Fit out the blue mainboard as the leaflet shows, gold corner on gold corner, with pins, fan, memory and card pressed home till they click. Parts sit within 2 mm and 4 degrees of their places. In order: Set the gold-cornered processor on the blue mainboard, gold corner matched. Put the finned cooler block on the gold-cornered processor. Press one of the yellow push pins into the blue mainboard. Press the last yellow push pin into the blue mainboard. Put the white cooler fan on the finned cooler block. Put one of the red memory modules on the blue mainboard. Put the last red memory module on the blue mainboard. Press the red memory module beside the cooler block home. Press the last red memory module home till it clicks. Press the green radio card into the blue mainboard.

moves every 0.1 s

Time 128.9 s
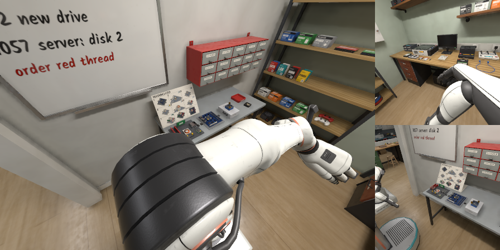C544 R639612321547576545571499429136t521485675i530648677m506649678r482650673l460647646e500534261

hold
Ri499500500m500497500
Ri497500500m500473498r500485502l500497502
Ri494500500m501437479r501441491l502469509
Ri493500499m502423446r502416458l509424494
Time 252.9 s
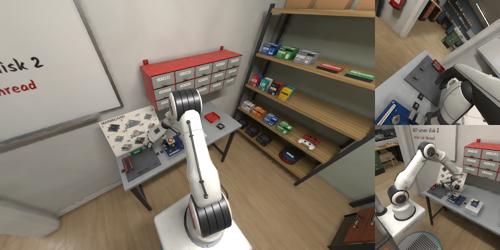C544 R444695393485598515416496446087t522514677i534624678m509622678r486557594l470555585e502560337

R460502465t500510500i500489500m500488500
R460502465499500503500t500510500i500489500m500488500
R460502465t500509500i500488500m500488500
R460502465499499503500t500508500i500488500m500488500
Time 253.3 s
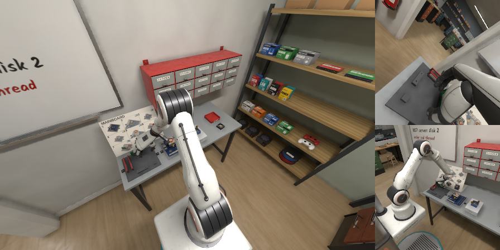C544 R426696378483598514416493446060t522526677i534610678m509606678r486557594l470555585e494557331

R460502465499499503500t500508500i500488500m500488500
R461502465499500503500t500509500i500487500m500488500
R461501466t500509500i500487500m500488500
R468501472499500502500t500510500i500487500m500488500
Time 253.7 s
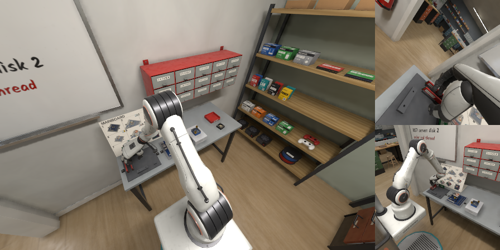C544 R409697364481597513416491446035t522536677i534593678m509591678r486557594l470555585e486556326

R477501480t500510500i500488500m500495500
R488500490499500502500t500510500i500494500m500495500
R497499497t500503499i499496499m500496499r500500499
Rt501517494i498490496m499488496r500500497l500501497
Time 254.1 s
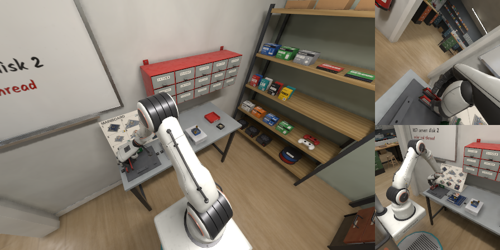C544 R404698360480597512416490446016t522546676i533584678m509584678r486557594l470555585e483557324

Rt499503500i500499500m500499500r500500499l500501500
Rt500510498i500495499m500496499r500500499l500500499
Rt502521493i499490497m500491496r500501497l500500498
Rt500496502i501503501m500503501r500500501l500500501
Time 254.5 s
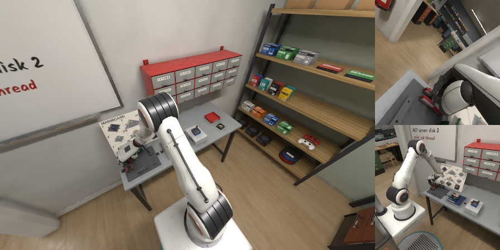C544 R404698360480597512416489446000t522562672i533576676m509575674r486558591l470556582e483557324

Ri501507502
hold
hold
R500507502500500501500
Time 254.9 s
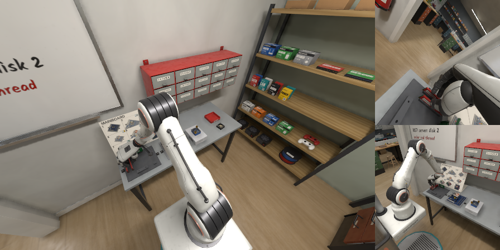C544 R404698360479597512417489446013t521549677i534584678m509584678r486557593l469556585e483557324

R498516503
R498519503
R498516502
R498513501
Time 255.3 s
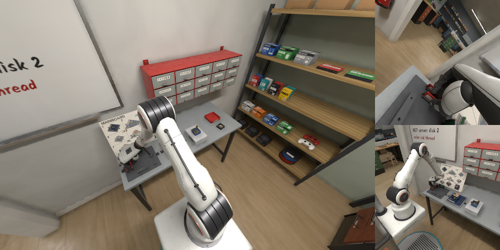C544 R402706361479597512417489446013t522549677i534584678m509584678r486557594l469556585e480562328

R499511500
R500507500
hold
hold
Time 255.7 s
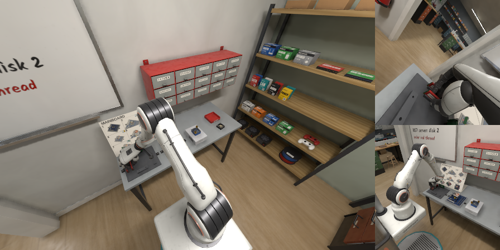C544 R402709361479597512417489446013t522549677i534584678m509584678r486557594l469556585e478565329

hold
Rt500505500i500497500m500497500
Rt500507500i500495500m500495500
Ri500495500
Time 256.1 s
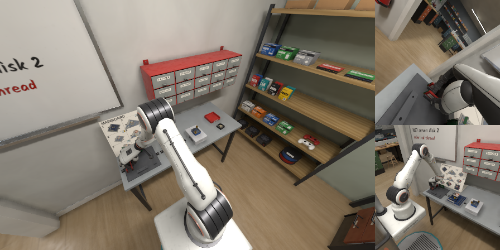C544 R402709361479597512417489446007t522553677i534581678m509581678r486557594l469556585e478565329

Rt500506500i500495500m500495500
Rt500502499i500499500m500499500
Rt500509497i499496498m500497498r500500499l501500498
Rt501516494i498493497m500494496r500500496l501500496
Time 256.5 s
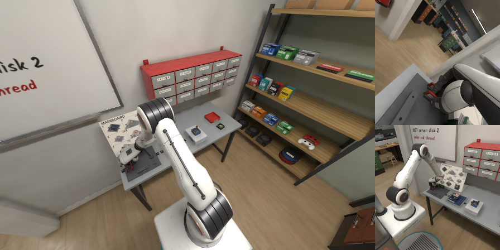C544 R402709361479597512417489446003t521555677i534579678m509580678r486557593l470556584e478565329

Rt502520493i498491497m499491496
Rr500500496l501501496
Rr500500496l501501496
Rr500500496
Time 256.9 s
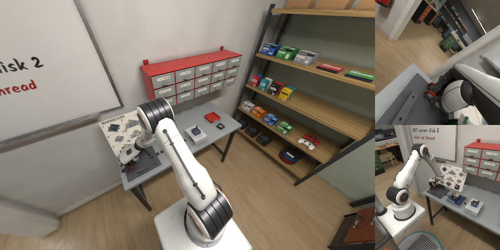C544 R402709361479597512417489446002t521556677i534578678m508579678r486557587l470557578e478565329

Rm500492496r500501496l500501497
Rr500501496l500501497
R502495499
R503482497r499501496l500501497
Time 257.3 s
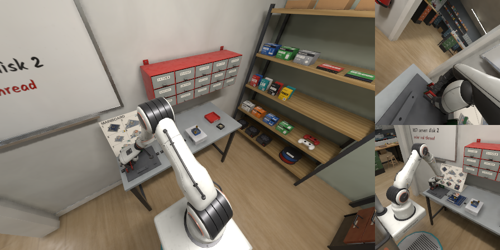C544 R402707361479597512417488446002t521556677i534578678m509579678r486558583l470558575e479564329

R506468496
R515460500
R525463508r500502498l500501499
R536476518
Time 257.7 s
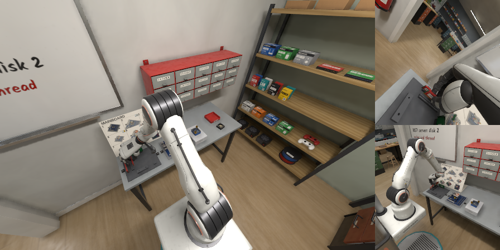C544 R408693362478597513416488446002t521556677i534578678m509579678r486559580l469559573e486554323

R543491524
R547498528i498491496r499502499
R547500529
R547501529
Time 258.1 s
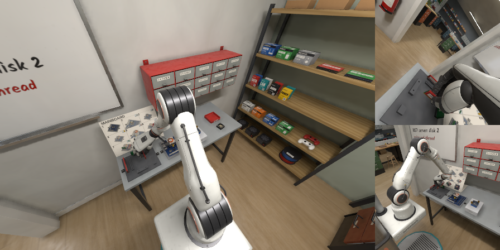C544 R427691373478597512417488446001t521556677i534578678m509579678r485561579l469560573e496553328

R546501528
R546500528
R547500528
R546501528
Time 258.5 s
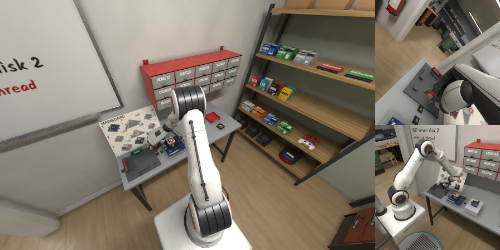C544 R448691387478597512417487446001t521556677i534578678m509579678r485561579l469560573e505555333

R546501529
R546501528
R546501528
R547500528
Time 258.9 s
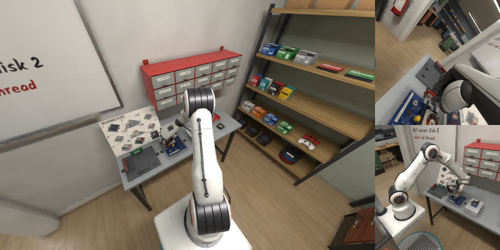C545 R468691399478597512417487446001t521556677i534578678m509579678r485561579l469560573e514559340

R545501528
R545502528
R542506525
R533514520
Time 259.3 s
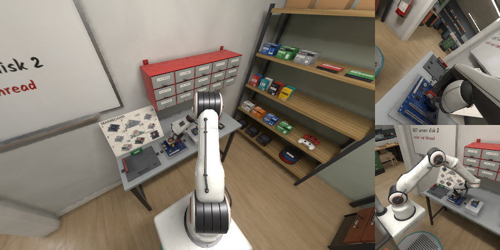C545 R486693411478597511417487446001t521556677i534578678m509579678r485561579l469560573e523566346

R521521513
R509525505
R503523501
R500513499
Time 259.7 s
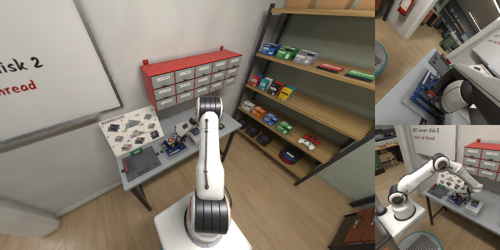C545 R490703413478597511417488446001t521556677i534578678m509579678r485561579l469560573e525575351

R499504499501500499500
R499499499
hold
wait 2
R500499498
